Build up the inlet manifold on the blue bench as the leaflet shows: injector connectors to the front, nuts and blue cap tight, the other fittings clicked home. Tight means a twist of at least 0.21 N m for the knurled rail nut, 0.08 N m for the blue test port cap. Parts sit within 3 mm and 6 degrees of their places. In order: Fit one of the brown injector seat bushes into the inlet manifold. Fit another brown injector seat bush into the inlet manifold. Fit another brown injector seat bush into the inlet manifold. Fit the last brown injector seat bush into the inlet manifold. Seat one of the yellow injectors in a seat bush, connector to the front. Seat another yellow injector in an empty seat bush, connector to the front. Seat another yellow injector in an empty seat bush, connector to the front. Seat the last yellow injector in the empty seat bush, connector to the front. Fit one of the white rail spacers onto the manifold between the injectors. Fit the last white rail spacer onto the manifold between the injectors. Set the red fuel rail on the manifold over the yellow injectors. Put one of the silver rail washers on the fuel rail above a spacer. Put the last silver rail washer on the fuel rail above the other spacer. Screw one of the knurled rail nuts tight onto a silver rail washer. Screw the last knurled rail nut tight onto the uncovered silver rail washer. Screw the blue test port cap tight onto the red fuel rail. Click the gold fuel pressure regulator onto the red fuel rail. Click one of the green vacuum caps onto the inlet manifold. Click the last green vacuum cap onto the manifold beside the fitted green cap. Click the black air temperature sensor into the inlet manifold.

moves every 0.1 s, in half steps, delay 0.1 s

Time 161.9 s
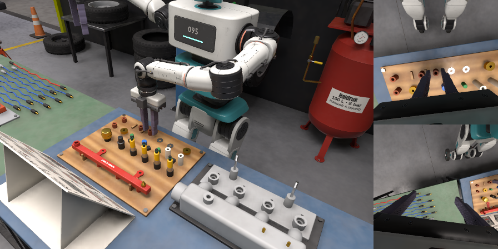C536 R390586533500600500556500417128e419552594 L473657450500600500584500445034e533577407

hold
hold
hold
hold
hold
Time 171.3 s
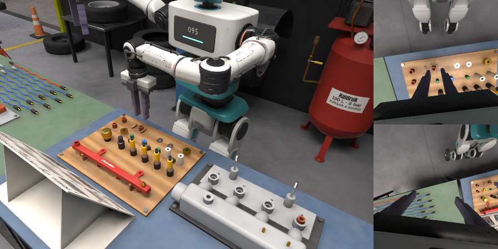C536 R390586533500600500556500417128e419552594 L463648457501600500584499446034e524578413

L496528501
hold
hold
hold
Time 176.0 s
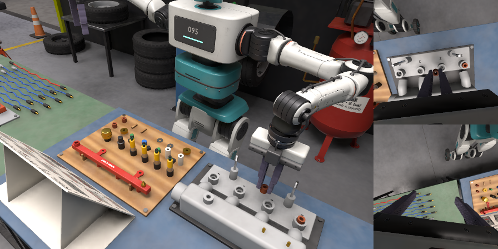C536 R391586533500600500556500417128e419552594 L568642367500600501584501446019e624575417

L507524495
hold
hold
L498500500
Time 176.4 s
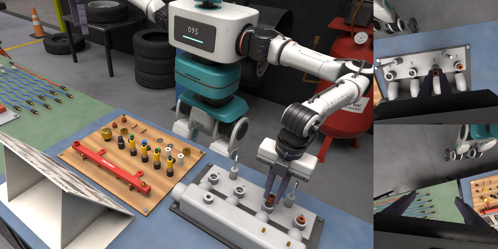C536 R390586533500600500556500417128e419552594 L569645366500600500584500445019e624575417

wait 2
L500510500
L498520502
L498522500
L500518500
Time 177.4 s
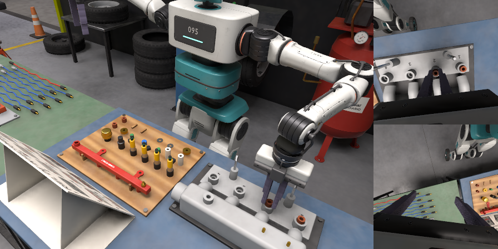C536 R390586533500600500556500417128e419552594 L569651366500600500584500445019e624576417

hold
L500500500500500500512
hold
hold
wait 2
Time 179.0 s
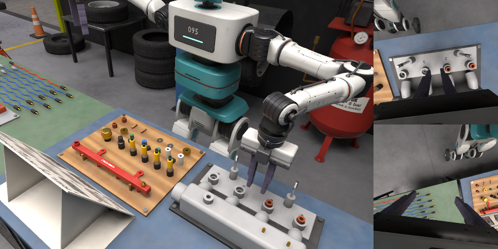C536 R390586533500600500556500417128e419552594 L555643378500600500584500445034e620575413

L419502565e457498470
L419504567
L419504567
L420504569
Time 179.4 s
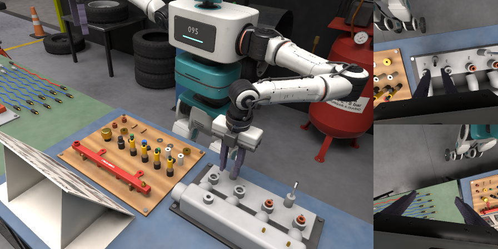C536 R390586533500600500556500417128e419552594 L535644394501600500584499446034e609576406

L420502569
L419502567e421498469
L419502567
L419502567
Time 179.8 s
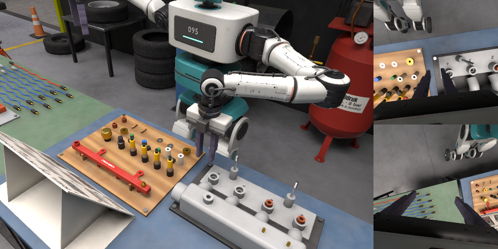C536 R391586533500600500556500417128e419553594 L519644407501600500584499446034e591576399

L419502567
L419504567
L419504567
L419502567e399500505
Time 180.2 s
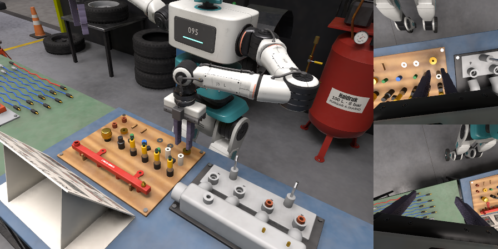C536 R390586533500600500556500417128e419553594 L502645422501600500584499446034e569577397

L419502567e402496511
L419502567
L421502566
L419500567
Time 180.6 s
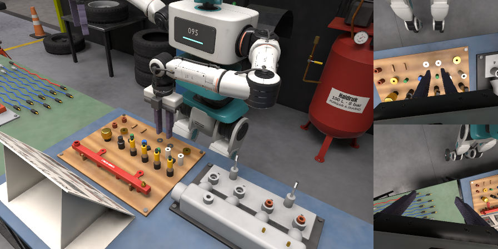C536 R390586533500600500556500417128e419553594 L484645436501600500584499446034e546577401

L419504567
L419504567
L419504567e418498552
L419502567
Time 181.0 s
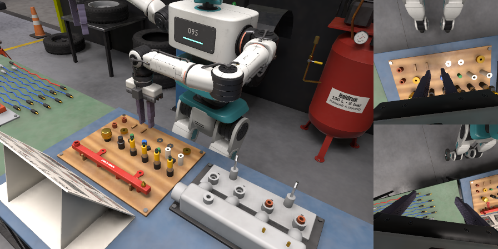C536 R390586533500600500556500417128e419552594 L466646451501600500584499446034e526578412

L419502565
L423504564
L428504559
L449512540
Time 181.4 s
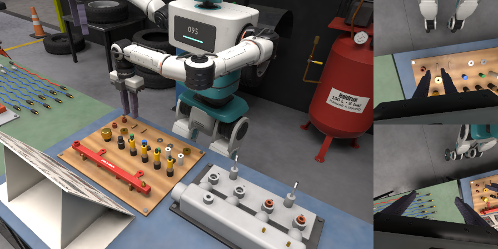C536 R390586533500600500556500417128e419552594 L449647465501600500584499446034e510579428

L470522522
L487518507
hold
hold
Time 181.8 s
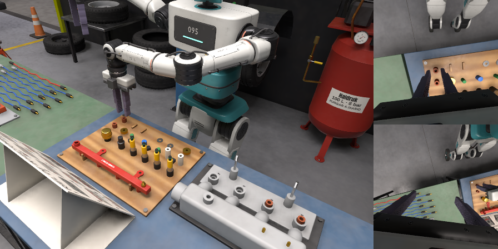C536 R390586533500600500556500417128e419552594 L443650470501600500584500446034e507580432

hold
L498514498
L498530498
L500534498e498510502
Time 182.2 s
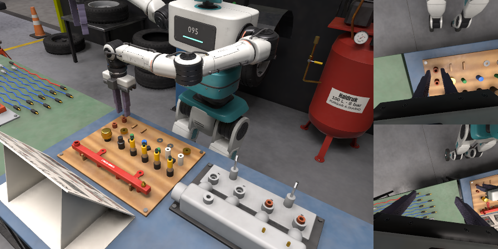C536 R390586533500600500556500417128e419552594 L443652470500600500584500446034e507582432

L500528500
L500514500
hold
hold
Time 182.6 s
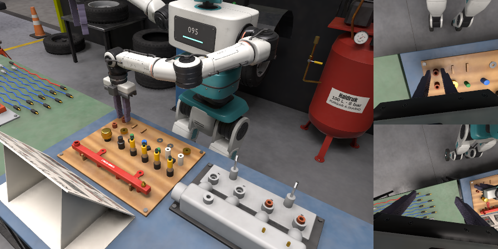C536 R390586533500600500556500417128e419552594 L443657470500600500584500445034e507583432

L500500500500500500466
hold
hold
hold
hold
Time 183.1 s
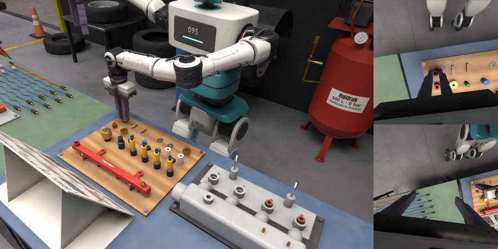C536 R390586533500600500556500417128e419552594 L443657470500600500584500445019e507583432

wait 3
L502476498
L507452493
L526442477
L547444460
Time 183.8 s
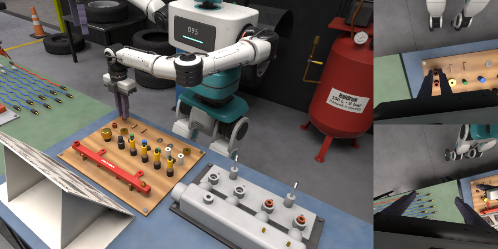C536 R390586533500600500556500417128e419553594 L444650468500600500584500445019e510579428

L565462445
L577486434e570488427
L582498429
L582500429
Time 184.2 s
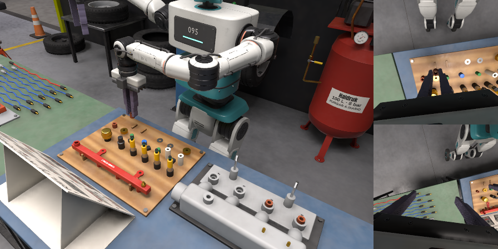C536 R390586533500600500556499417128e419553594 L461644454499600500584501445019e525576413

L582500431
L582500431
L582500431
L582500431e595496465
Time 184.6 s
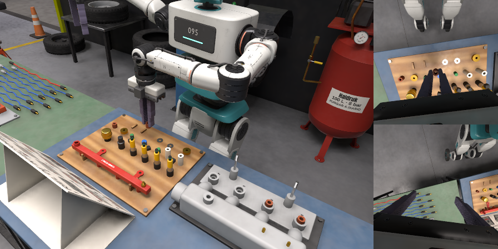C536 R390586533500600499556499417128e419553594 L477643440499600500584501445019e545577402

L582500431e598490471
L582500431
L582498429
L580496430
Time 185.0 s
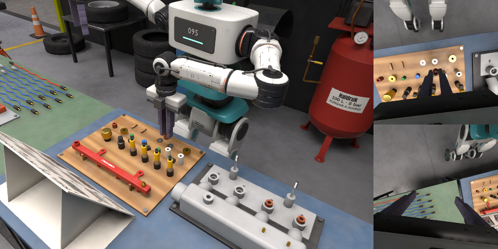C536 R390586533500600500556500417128e419553594 L497643423499600500584501445019e568576397

L580500431
L580500431e598496510
L582498431e592490515
L582498431
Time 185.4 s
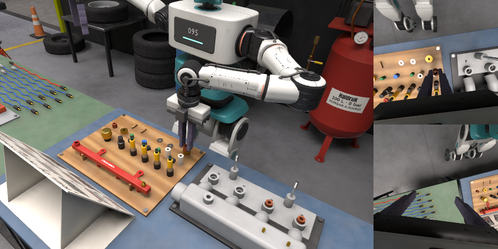C536 R390586533500600500556500417128e419552594 L515642408500600500584501445019e590575399

L580500431
L580498430
L580498430
L580498431
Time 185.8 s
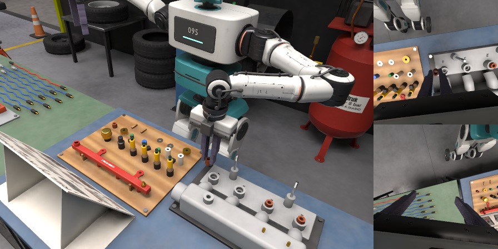C536 R390586533500600500556500417128e419553594 L533642393500600501584501445019e607576405

L579500434
L574500439
L552510455
L530520474
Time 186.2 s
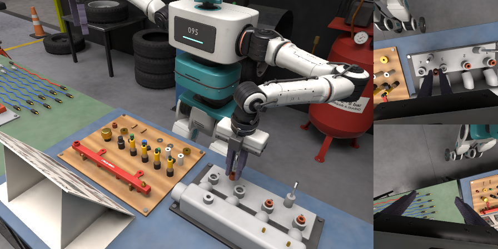C536 R391586533500600500556500417128e419553594 L548643380499600501584501445019e617576411

L512516489
hold
L500500500
hold
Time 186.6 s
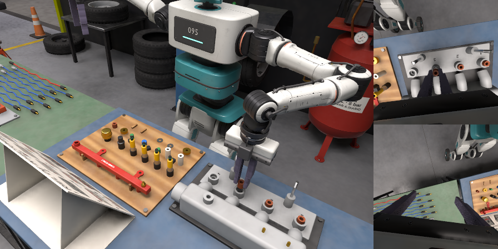C536 R390586533500600500556500417128e419553594 L550645379500600500584500445019e617576411

L500502498
L500508498
L500518500
L500520500
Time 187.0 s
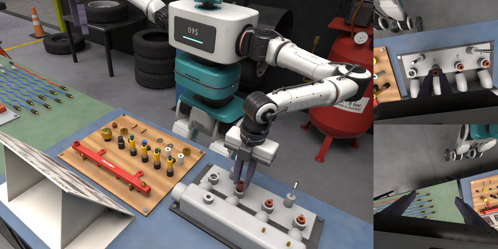C536 R390586533500600500556500417128e419553594 L550647379500600500584500445019e617577411

L500518500
L500518500
L500518500
L500510500
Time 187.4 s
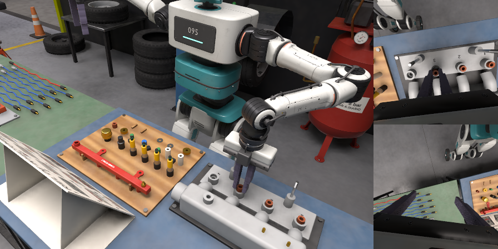C536 R390586533500600500556500417128e419553594 L550651378500600500584500445019e617577411

hold
hold
L500504500500500500512
hold
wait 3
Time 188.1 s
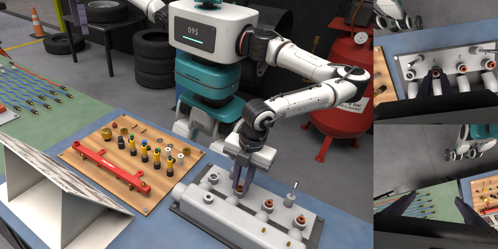C536 R390586533500600500556500417128e419553594 L550651378500600500584500445031e617577411

hold
hold
hold
L498476502
L491456506e497488496
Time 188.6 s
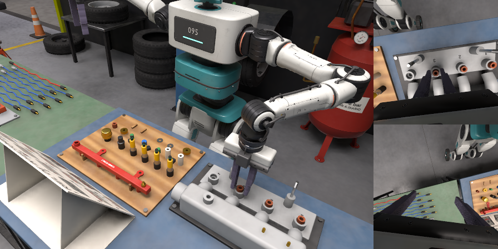C536 R390586533500600500556500417128e419553594 L549648379500600500584500445031e617577411

L466460525e483486485
L437474545500500500503
L421488556
L416498559
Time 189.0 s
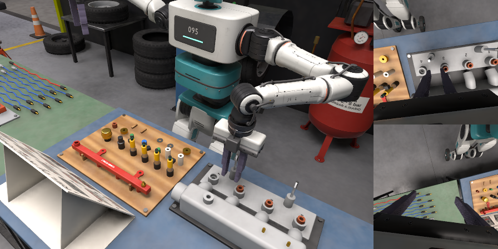C536 R390586533500600500556500417128e419552594 L538643387500600500584500445034e610575407

L414504561
L414504561
L414504561e417500471
L414502561e412496476
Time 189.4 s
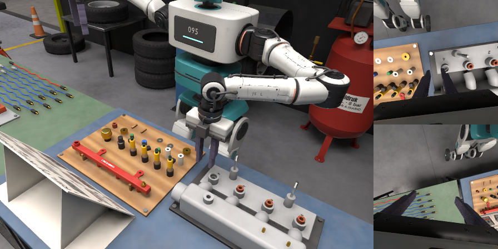C536 R391586533500600500556500417128e419553594 L517644402501600500584499445034e594576400

L414502561
L414504561
L414504561
L414502559
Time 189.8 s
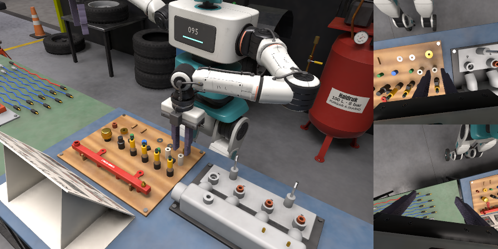C536 R390586533500600500556500417128e419552594 L497645416501600500584499445034e573577397

L414502559
L416502561e401500515
L416502561e406494520
L414502559
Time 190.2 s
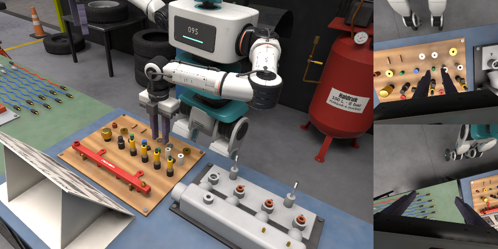C536 R390586533500600500556500417128e419553594 L479645429501600500584499446034e550577400

L414504561
L414504561
L416502561
L416502561
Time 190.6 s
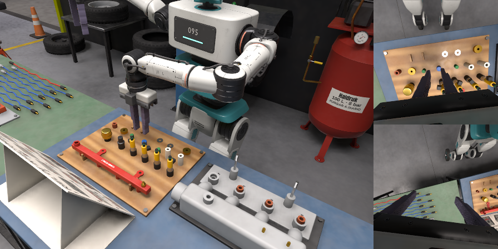C536 R390586533500600500556500417128e419553594 L460646442501600500584499446034e530578409

L414504559e420500562
L414504559e422494570
L417502557
L422504552
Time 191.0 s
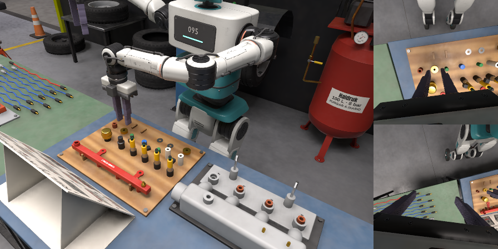C536 R390586533500600500556500417128e419553594 L444647454501600500584499446034e512578425

L444512537
L467522521
L487516507
L496506501
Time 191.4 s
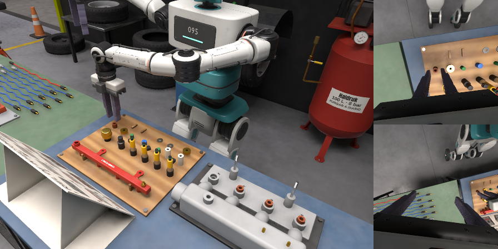C536 R390586533500600500556500417128e419552594 L435650460500600500584500445034e506580434

hold
hold
L500516498
L500532498
L500534498
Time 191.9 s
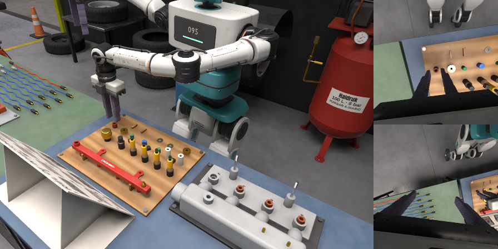C536 R390586533500600500556500417128e419552594 L435652460500600500584500446034e506582434

L500528500
L500516500
hold
hold
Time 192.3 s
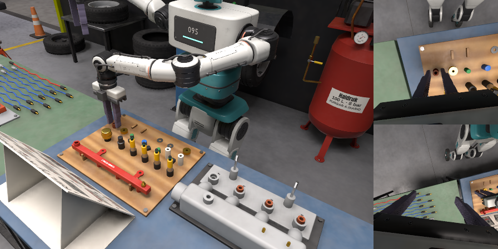C536 R390586533500600500556500417128e419552594 L435657459500600500584500445034e506584435

L500500500500500500466
hold
hold
hold
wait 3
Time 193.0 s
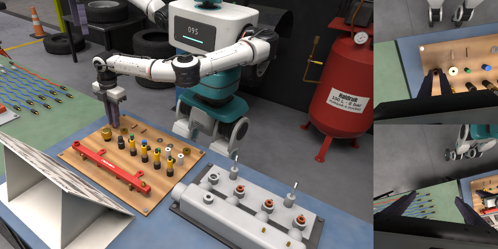C536 R390586533500600500556500417128e419552594 L435657459500600500584500445019e506584435

hold
L502476500
L507452495
L528440478e521462461
L552442462
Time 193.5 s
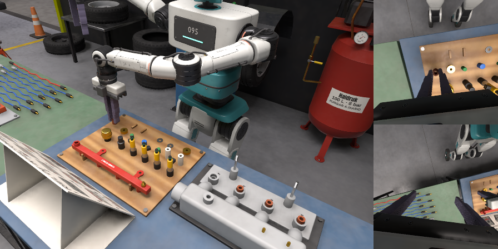C536 R390586533500600500556500417128e419553594 L438649458500600499584500445019e508579430

L571462448
L584486439502500498500
L590498438
L590500438
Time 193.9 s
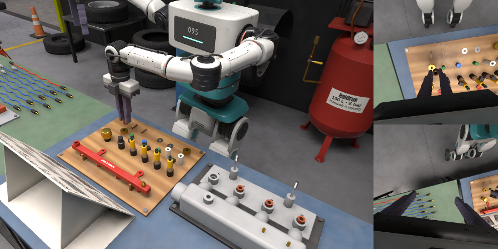C536 R390586533500600500556499417128e419553594 L457643444499600500584501445019e524577414

L589500436e585498443
L589500436e592492448
L589500436
L590500438
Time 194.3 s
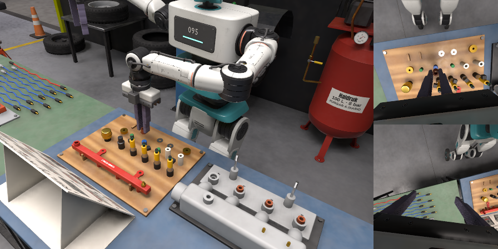C536 R390587533500600500556499417128e419553594 L474643431499600500584501445019e544577402

L587498436
L589500436
L589500436
L588498438e600494493
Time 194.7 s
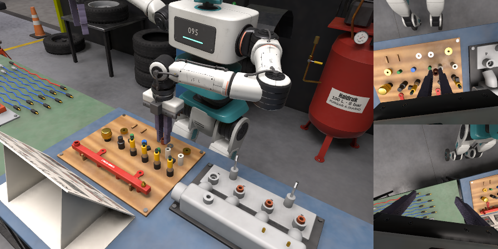C536 R390586533500600499556499417128e419553594 L494643418499600500584501445019e566577397

L588498438e596488500
L588498438
L588500438
L586498437
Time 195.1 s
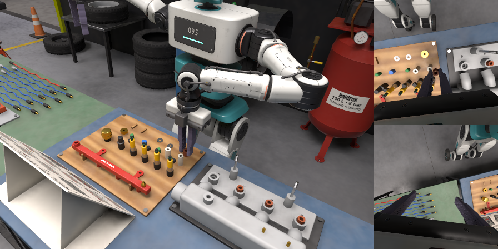C536 R390586533500600500556500417128e419553594 L515642402499600500584501445019e588576399

L584498439
L577500444
L556510461
L534520475
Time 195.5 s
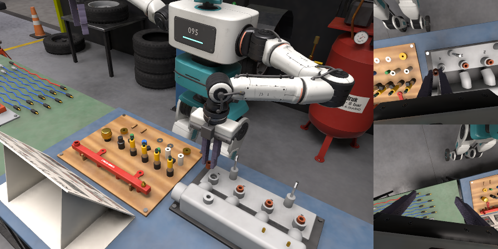C536 R391586533500600500556500417128e419553594 L529643393500600501584501445019e604576404

L514516489
hold
L500500500
hold
hold
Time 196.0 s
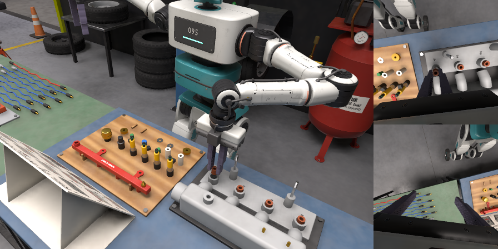C536 R390586533500600500556500417128e419553594 L531645391500600500584500445019e605577404

L498510500
L498518498
L500520498
L500518500
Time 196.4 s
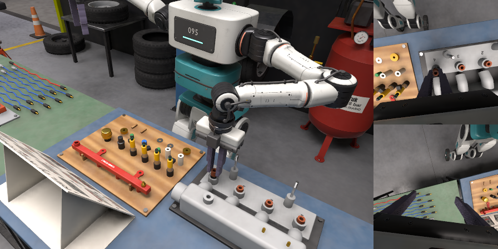C536 R390586533500600500556500417128e419553594 L531648391500600500584500445019e605578404

L500518500e500498500
L500518500
L500510500
hold
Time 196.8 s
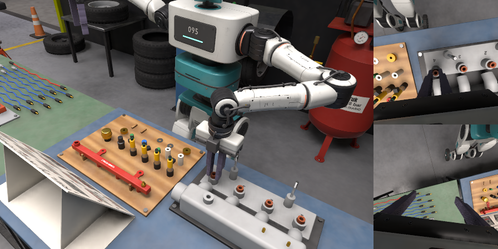C536 R390586533500600500556500417128e419552594 L531651391500600500584500445019e604578404

hold
L500502500500500500512
hold
hold
hold
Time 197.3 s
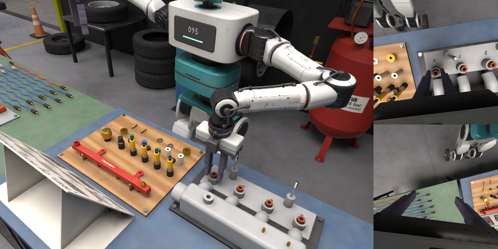C536 R390586533500600500556500417128e419552594 L531651391500600500584500445031e604578404

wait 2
L496478501
L484456503500500500503
L453450511
L422456517
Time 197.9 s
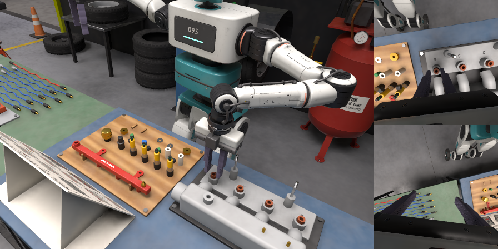C536 R391586533500600500556500417128e419552594 L526644392500600500584500445031e601576402

L406458520500498500500
Re500500500 L404460521e406482477
L407460522500498500500e403478484
Re502498502 L414466521e413482492
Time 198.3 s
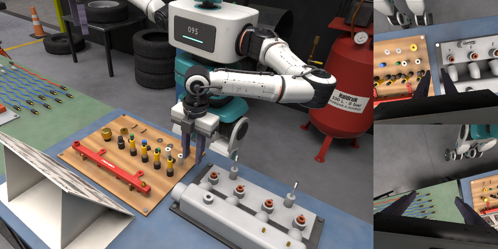C536 R390586533500600500556500417128e419552594 L505635396500600500584500447034e580573397

L436486514
L461504508
L482506503
L496504501
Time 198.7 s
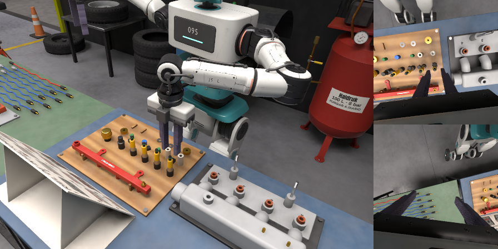C536 R390586533500600500556500417128e419552594 L496634398501600500585500447034e570572397

hold
hold
L500514500
L502530502
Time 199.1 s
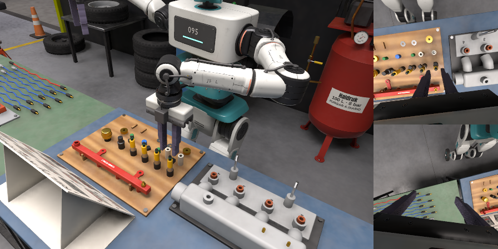C536 R390586533500600500556500417128e419552594 L495635399500600500585500447034e570573397

L502540502500502500500
L500542500
L500544500500502500500
L500542500
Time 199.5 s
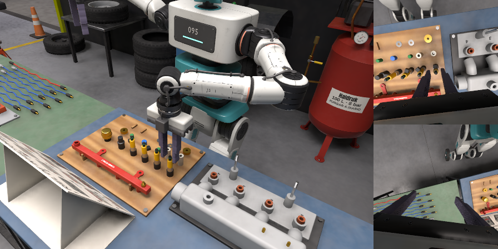C536 R390586533500600500556500417128e419552594 L496644399500600500584500446034e571577397

L502534502
L502526500
L500514500
hold
